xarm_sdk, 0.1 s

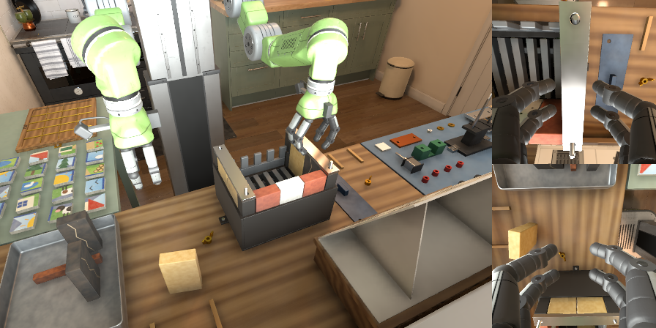R 481 -211 236, 0 0 -100, -100 1 0, 38, tips 18 -27 147, 18 27 147, -18 27 146, -18 -27 147. L 481 199 191, 0 0 -100, 1 100 0, 44, tips 18 30 146, 18 -31 146, -18 -31 147, -18 30 146. Base. Camera 979 -189 631, -71 29 -64, 39 92 -1
right.set_servo_cartesian([481.3, -211.5, 236.2, -179.7, -0.2, -90.4])
right.set_gripper_position(259)
right.move_thumb(18.2, -27.2, 146.7)
right.move_index(18.4, 27.2, 146.8)
right.move_middle(-18.4, 27.3, 146.4)
right.move_ring(-18.4, -27.4, 146.7)
left.set_servo_cartesian([481.2, 199.3, 191.4, -179.9, -0.2, 179.4])
left.set_gripper_position(298)
left.move_thumb(17.9, 29.5, 146.2)
left.move_index(18.4, -30.6, 146.3)
left.move_middle(-18.4, -30.6, 146.5)
left.move_ring(-18.4, 30.2, 146.3)
base.move(0.0, 0.0, 0.0)

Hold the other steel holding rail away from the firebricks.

right.set_gripper_position(257)
right.move_thumb(18.2, -26.5, 146.1)
right.move_index(18.4, 27.2, 146.9)
right.move_middle(-18.4, 26.7, 145.9)
right.move_ring(-18.4, -27.0, 146.3)
left.set_servo_cartesian([482.3, 198.9, 180.3, -179.9, -0.1, 179.4])
left.set_gripper_position(188)
left.move_thumb(17.9, 22.9, 146.1)
left.move_index(18.4, -22.6, 146.2)
left.move_middle(-18.4, -22.6, 146.4)
left.move_ring(-18.4, 22.7, 146.2)
